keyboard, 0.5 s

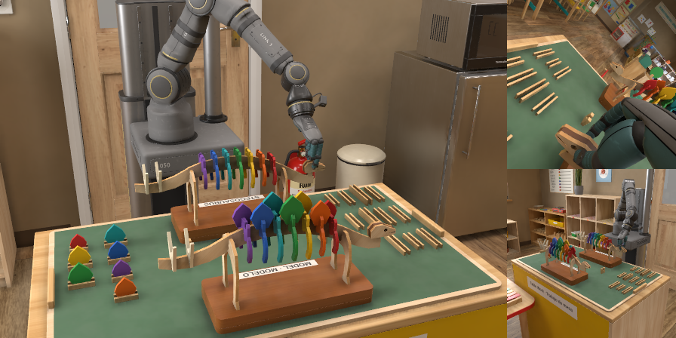R 145 509 1248, -1 100 2, 29 2 -96, 6, tips 13 27 104, 13 52 105, 5 38 54. Base. Camera 653, 0 39 92, 100 0 0

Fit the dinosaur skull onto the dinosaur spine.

> f3 k1 x6
